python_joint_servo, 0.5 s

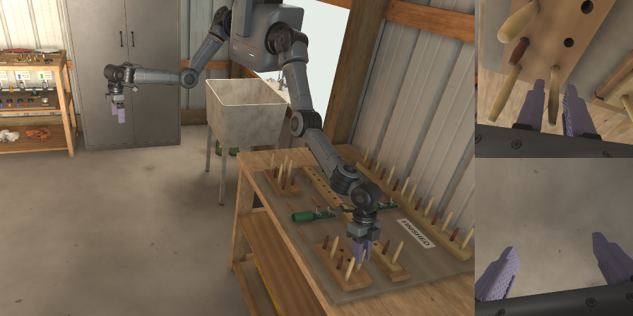R joints 33 -2 14 70 -38 -105 26, 595 -266 170, 0 0 -100, 0 100 0, 94. L joints 18 39 72 43 23 -68 -13, 189 881 101, 2 26 -97, -100 6 0, 26. Torso joints 607. Base. Camera 984 1277 870, -50 -70 -50, -84 54 9
right.servo_j([0.575, -0.034, 0.243, 1.224, -0.661, -1.832, 0.457])
right.gripper.move(0.094)
left.servo_j([0.308, 0.680, 1.256, 0.748, 0.403, -1.193, -0.223])
left.gripper.move(0.026)
torso.move(0.607)
base.move(0.000, 0.000, 0.000)

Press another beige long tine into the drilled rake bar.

left.servo_j([0.308, 0.680, 1.257, 0.748, 0.402, -1.191, -0.223])
left.gripper.move(0.000)
